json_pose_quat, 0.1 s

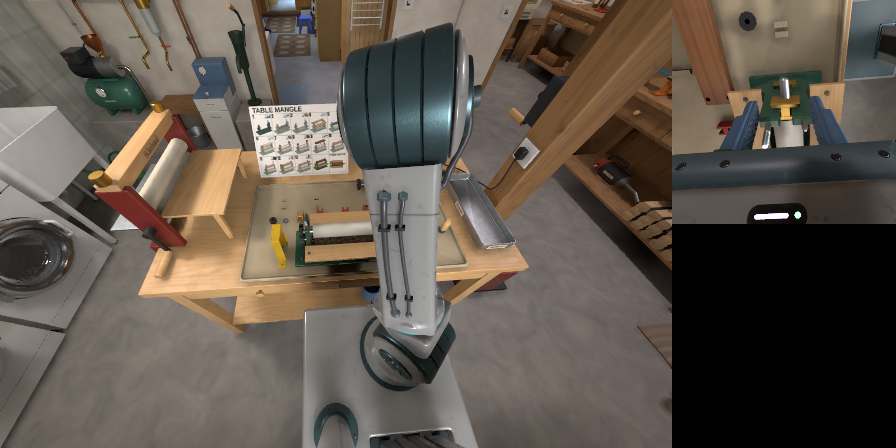R 420 -74 202, 1 1 -100, -100 0 -1, 52. Base. Camera -4 145 741, 59 -4 -81, -7 -100 0
{"arm": {"position": [0.420, -0.074, 0.202], "rotation": [0.005, -0.708, 0.706, 0.002], "gripper": 0.052}, "base": [0.000, 0.000, 0.000]}

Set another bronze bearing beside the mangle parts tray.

{"arm": {"position": [0.420, -0.071, 0.198]}}
